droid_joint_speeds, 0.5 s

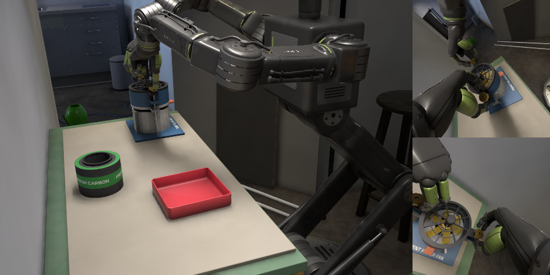R joints 131 56 -117 117 81 -70 64, 479 -232 171, -1 0 -100, 100 -4 -1, 28, tips 15 25 124, 24 69 125, 6 68 125, -9 40 65, -21 39 58. L joints 95 15 -76 80 106 -71 -21, 475 -71 173, 0 0 -100, -6 100 0, 29, tips 16 -25 124, 24 -68 125, 6 -70 125, -10 -40 65, -21 -39 58. Torso joints 334. Base. Camera 672 1103 486, -26 -89 -38, -95 30 -4

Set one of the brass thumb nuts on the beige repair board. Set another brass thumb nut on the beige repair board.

[0.03, -0.38, -0.07, -0.08, 0.02, -0.53, 1.12, 0.81, 0.000, 0.011, 0.000, 0.000, -0.010, 0.000, 0.000, -0.012, -0.001, -0.002, 0.000, 0.002, 0.000, 0.000, 0.000, -0.05, -0.33, 0.16, -0.65, 0.31, -0.63, -1.21, 0.79, -0.002, -0.009, 0.000, 0.000, 0.014, 0.002, 0.001, 0.012, 0.000, 0.000, 0.000, 0.002, -0.001, 0.000, 0.003, -0.001, 0.000, 0.000, 0.000]
